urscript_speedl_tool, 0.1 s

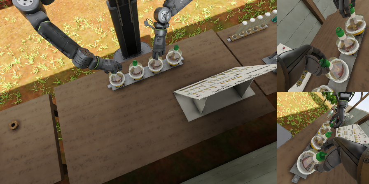R -193 687 412, 0 100 0, 96 0 29, 52, tips 12 6 104, 20 72 105, 5 72 105, -8 33 55, -18 32 50. L 42 688 500, 0 100 0, 16 0 99, 24, tips 13 -21 104, 20 -57 105, 5 -57 105, -9 -34 55, -18 -33 50. Base. Camera 841, -8 92 38, 100 8 0

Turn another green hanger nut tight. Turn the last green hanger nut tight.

speedl(in_tool([0.000, 0.000, 0.000, 0.00, 0.00, 0.00]), a=5) # right
rq_move(89) # right
set_thumb([0.000, 0.000, 0.000]) # right
set_index([0.000, 0.000, 0.000]) # right
set_middle([0.000, 0.000, 0.000]) # right
set_ring([0.000, 0.000, 0.000]) # right
set_little([0.000, 0.000, 0.000]) # right
speedl(in_tool([0.001, 0.004, 0.000, -0.01, -0.01, 0.46]), a=5) # left
rq_move(240) # left
set_thumb([0.010, -0.099, -0.041]) # left
set_index([-0.010, 0.045, -0.016]) # left
set_middle([0.000, 0.044, -0.021]) # left
set_ring([0.000, 0.000, 0.000]) # left
set_little([0.003, 0.001, -0.013]) # left
set_base([0.000, 0.000, 0.00])
